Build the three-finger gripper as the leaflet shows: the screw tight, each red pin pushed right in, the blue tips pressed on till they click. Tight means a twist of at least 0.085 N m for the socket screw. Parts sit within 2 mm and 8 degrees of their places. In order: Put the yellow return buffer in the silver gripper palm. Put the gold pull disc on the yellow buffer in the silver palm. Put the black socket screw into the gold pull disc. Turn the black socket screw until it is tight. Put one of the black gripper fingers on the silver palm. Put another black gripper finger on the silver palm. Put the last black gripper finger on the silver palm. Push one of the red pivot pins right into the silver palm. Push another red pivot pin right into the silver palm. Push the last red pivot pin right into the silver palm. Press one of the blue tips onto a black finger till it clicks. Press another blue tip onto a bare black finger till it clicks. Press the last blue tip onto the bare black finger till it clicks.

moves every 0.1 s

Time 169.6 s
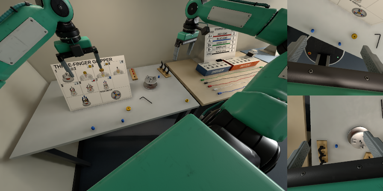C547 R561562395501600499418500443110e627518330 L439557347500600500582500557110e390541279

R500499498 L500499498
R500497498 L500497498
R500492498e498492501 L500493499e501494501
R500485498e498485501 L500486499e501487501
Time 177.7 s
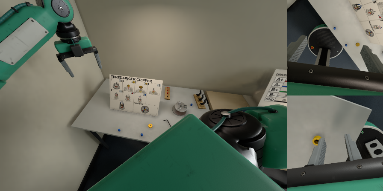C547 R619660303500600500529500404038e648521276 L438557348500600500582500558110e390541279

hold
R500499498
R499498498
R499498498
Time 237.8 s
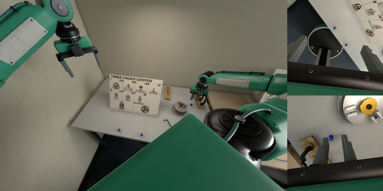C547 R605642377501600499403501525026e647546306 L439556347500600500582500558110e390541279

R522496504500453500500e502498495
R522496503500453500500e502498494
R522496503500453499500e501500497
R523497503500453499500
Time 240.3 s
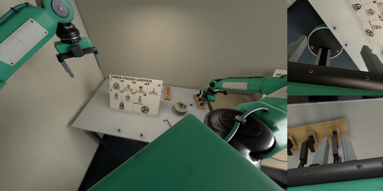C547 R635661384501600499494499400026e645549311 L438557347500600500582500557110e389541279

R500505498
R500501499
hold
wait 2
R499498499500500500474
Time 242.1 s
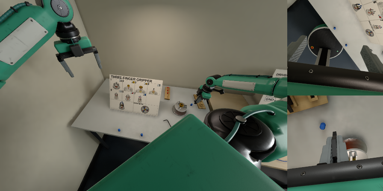C547 R610646376491600502484501401007e649546301 L438557347500600500582500557110e390541279

R449486483500505507500e501502498
R460492486500503505500e499502504
R473499491e498503507
R486503495500501501500e498503507
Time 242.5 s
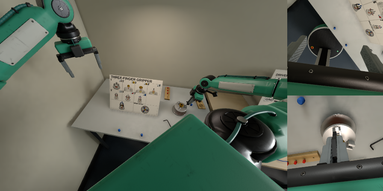C547 R593643371484599503479500402007e649546301 L439557347500600500582500558110e390541279

R494503497
hold
hold
hold
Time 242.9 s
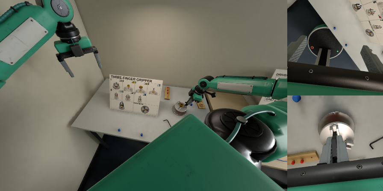C547 R592644370484599503478500402007e649547301 L439557347500600500582500557110e390541279

hold
R498501499
R497503498
R498504498
R499502499
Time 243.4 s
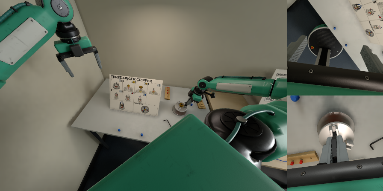C547 R591645370484599503478500402007e648547302 L439557347500600500582500558110e390541279

R500501500
R500500501
R501501501
R501501501
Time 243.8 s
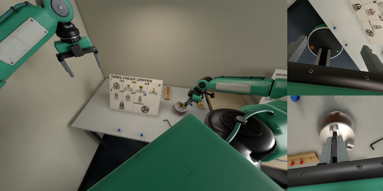C547 R591646371484599503478499402007e648547303 L439557347500600500582500557110e390541279

R500501500
R499501499501500499500
hold
R499499498
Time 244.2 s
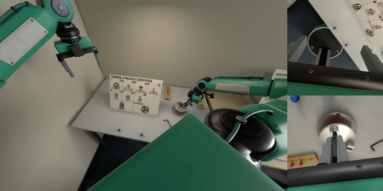C547 R591647371485599503478500402007e648547304 L439557347500600500582500557110e390541279

hold
hold
hold
R499503499
R499507499501499501500
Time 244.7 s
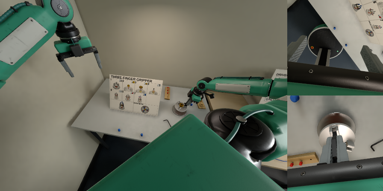C547 R591647371485599503478500402007e648547304 L439557347500600500582500557110e390541279

R500507499
R501505498500500500500
R502502498
R503500498500500499500
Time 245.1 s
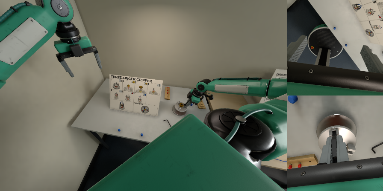C547 R591650370484599503479500402007e648547305 L439557347500600500582500557110e390541279

R502500499499500495500
R499501499498500491500
R497501500498500488500
R496501500498500489500
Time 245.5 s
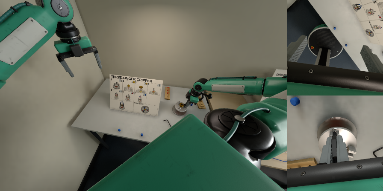C547 R591650371492600502479500402007e646547309 L439557347500600500582500558110e390541279

R497500499499500493500
hold
hold
R500500499500500500519
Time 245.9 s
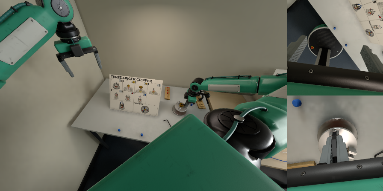C547 R591651371501600500479501402007e645548312 L439557347500600500582500557110e390541279

hold
hold
hold
R499494498
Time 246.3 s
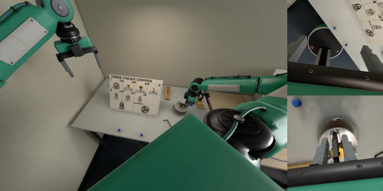C547 R591651371501600500479500402026e645548312 L439557347500600500582500557110e390541279

R500474498
R502454499
R509451503e508498479
R520462509500498500500e506501483
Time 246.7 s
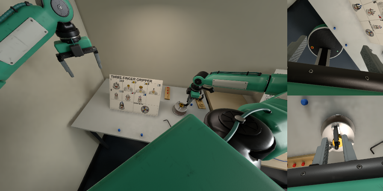C547 R592637371501600500479501402026e647546306 L439557347500600500582500557110e390541279

R535476519500497500500e503502490
R547487527499496500500e501502497
R553495531499495500500
R554501531500494500500
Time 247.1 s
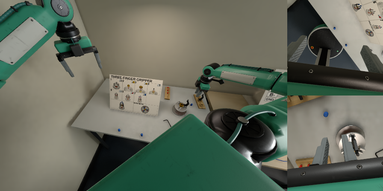C547 R606630380500600499484500401026e648547303 L439557348500600500582500557110e390541279

R554506529501494500500
R551510528501495500500
R544517525500496500500e493508521
R535523520500497499500
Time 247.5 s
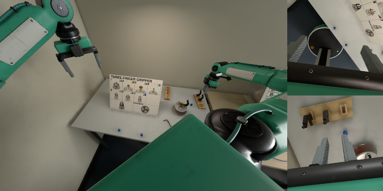C547 R630635394499600499492499400026e646548308 L438557347500600500582500558110e390541279

R521522512
R509516504
R502508500
R500503499501500500500
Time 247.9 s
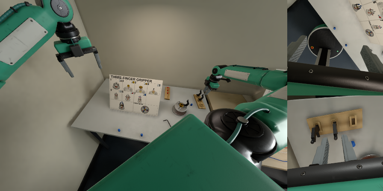C547 R636642397500600499494499400026e644550313 L438557347500600500582500557110e389541278

hold
hold
hold
R499504498
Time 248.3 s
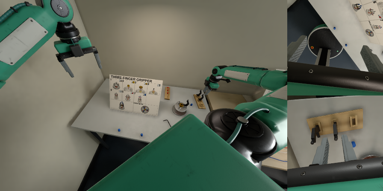C547 R636643398500600500493500400026e644550313 L438557347500600500582500557110e389541279

R499511498
R499523498
R499532499
R499535499
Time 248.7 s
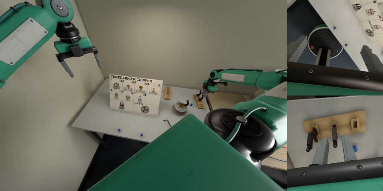C547 R636652398500600499494499400026e643550317 L438557347500600500582500557110e390541279

R500530499
R500521498
R499512498
R500506498
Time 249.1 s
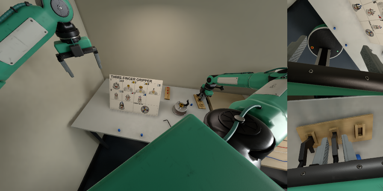C547 R636662397500600500494500400026e640552322 L438557347500600500582500557110e389541278

hold
hold
hold
R499498499500500500474
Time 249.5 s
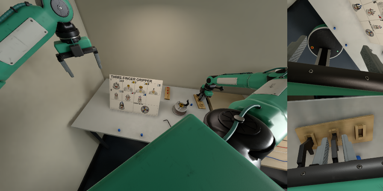C547 R636663397500600500493500400026e639552322 L438557347500600500582500557110e389541279

hold
hold
hold
R500495499
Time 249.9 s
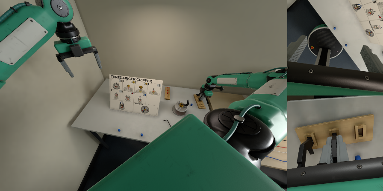C547 R636663397500600499494500400007e639552322 L438557347500600500582500557110e389541279

R500487499
R494480497500495500500
R483477493499487499500
R470478490498477499500
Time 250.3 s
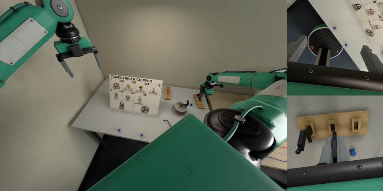C547 R631655396501600499506499400007e641551319 L438557347500600500582500557110e389541279

R463481489497467500500e503502496
R460485488496459500500
R461487488496456501500
R462488488495456501500
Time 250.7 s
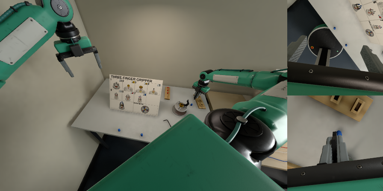C547 R616650392502600494560494420007e642550317 L439557347500600500582500557110e390541279

R463488489495456502500
R462489489495455503500
R462489488495456503500
R461489488495456503500
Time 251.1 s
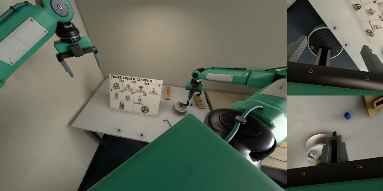C547 R602646388504599489593493465007e641551320 L439557347500600500582500557110e390541279

R460490487495457504500
R460491488495461505500
R461493488495467504500
R467497490497477503500
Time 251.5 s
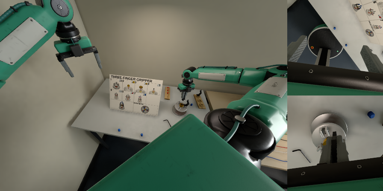C547 R583643383506599484597499526007e637552326 L439557347500600500582500557110e390541279

R477501492
R488503495
R495502497500500500500
hold
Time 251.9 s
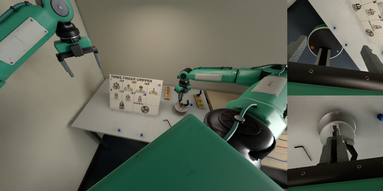C547 R579644381506598484595500530007e636553329 L439557347500600500582500557110e390541279

hold
R500499499
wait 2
R501501499
R502503499
R502504499
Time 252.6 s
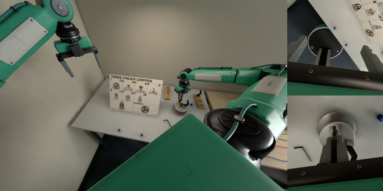C547 R579645382506598484595499530007e635553329 L439557347500600500582500557110e390541279

R501502498
R499501498
R498500498
R497500498499500500500
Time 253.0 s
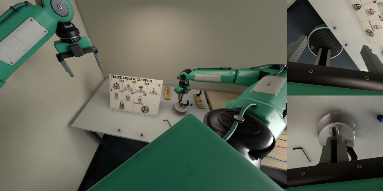C547 R579646382506599484595499530007e635553330 L439557347500600500582500557110e390541279

hold
R499501498
R500501498
R501501498
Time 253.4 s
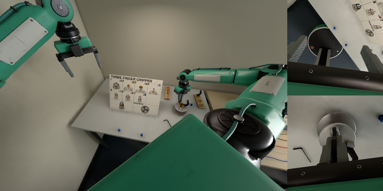C547 R579647381506598483595499530007e635553330 L439557347500600500582500557110e390541279

hold
hold
hold
R500502500
R500506499501500500500
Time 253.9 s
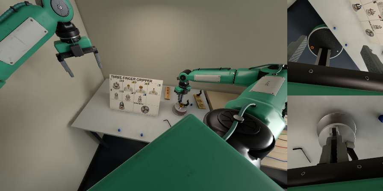C547 R579647381506598483595500530007e635553330 L439557347500600500582500557110e390541279

R500507499
R500505499
R499502501
R499500502501500500500
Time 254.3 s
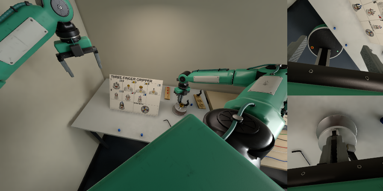C547 R579650382506598483595500530007e634554331 L439557347500600500582500557110e390541279

R499499501505500502500
R500500499510500503500
R500500498513500504500
R500500497512500504500
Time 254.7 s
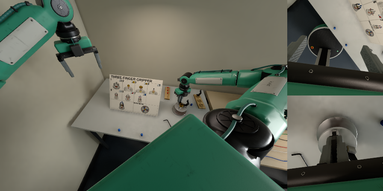C547 R579651382503600491595500530007e637552327 L439557347500600500582500557110e390541279

R500500498507500502500e506500490 Le501499501
R500499499503500501500
hold
hold
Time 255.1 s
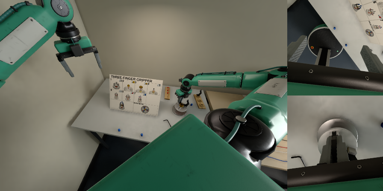C547 R580651381500600499595500530007e639552324 L439557347500600500582500557110e390540279

hold
R499498499501500500519
hold
hold
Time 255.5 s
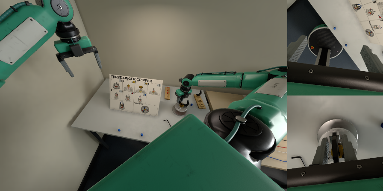C547 R579651381500600500595500530026e639552324 L439557347500600500582500557110e390540279

hold
R501486498
R501463499
R503449500500504500500
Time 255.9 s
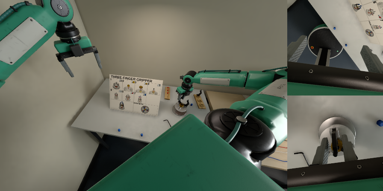C547 R580641381500600500595500530026e640551321 L439557347500600500582500557110e390540278

R507449501500511500500
R517459507500522500500
R531468516500534500500e506502489
R542479521499542500500e504503491
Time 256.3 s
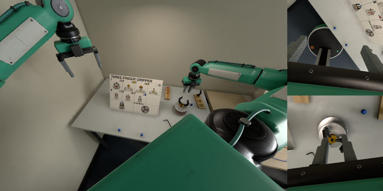C547 R587627385500600501600500501026e644550314 L439557347500600500582500558110e390540279

R546491523499545501500e502502496
R547501523500546500500e500501500
R546505522500546500500
R545507522500546500500
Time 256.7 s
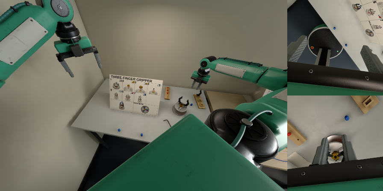C547 R606626395500600499580500439026e645551313 L439557347500600500582500557110e390541279

R545508523500546500500
R546511523500546499500
R547514523500545499500
R543519521500539499500
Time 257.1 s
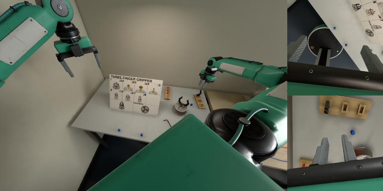C547 R625631405500600499525499403026e642551317 L439557347500600500582500557110e390541279

R537524518500531499500
R526524513501520499500
R514520507501509500500
R505513502
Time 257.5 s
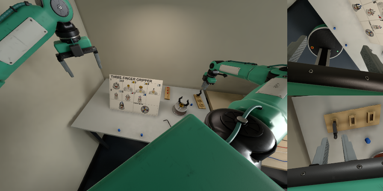C547 R637642411500600499493499400026e638552324 L438557347500600500582500557110e389541278

R500506499
hold
R499499498
hold
hold
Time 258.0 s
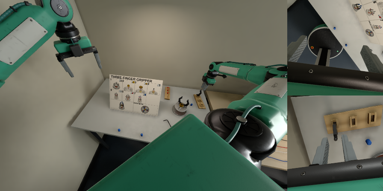C547 R637643411500600499494499400026e638552325 L438557347500600500582500558110e389541278

R499504499
R499512498
R499523498
R499531498
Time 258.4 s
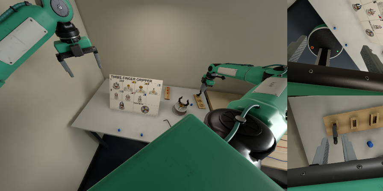C547 R637648411500600499494499400026e637553327 L438557347500600500582500557110e389541279

R499534499
R499531499
R500521499
R500512498
